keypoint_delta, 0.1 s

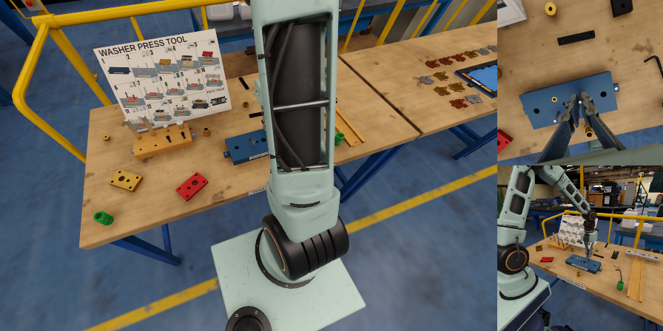R 71 542 519, 0 100 0, 94 0 35, 6. Base. Camera 626, 0 85 53, 100 0 0

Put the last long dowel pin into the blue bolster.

R500505500506500502494500498 B500500500
